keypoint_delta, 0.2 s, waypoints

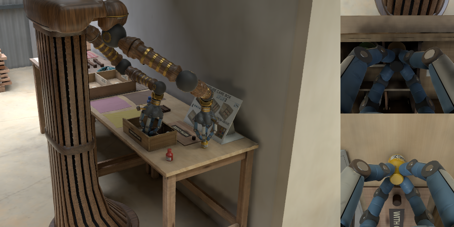R 220 1129 2316, 0 100 0, -98 0 21, 19, tips 0 -20 179, 18 -1 179, 0 19 179, -20 0 179. L -127 1109 2359, -25 96 -11, -95 -22 24, 19, tips 0 17 179, 19 0 178, 0 -21 179, -20 0 178. Base. Camera 2045, 0 39 92, 100 -1 0

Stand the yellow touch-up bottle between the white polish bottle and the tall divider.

R500500500485500503514500497t500508496i488500493m500488494r513500493 L499506500514503496487496502t498487493i484499491m499519489r518502490 B500500500
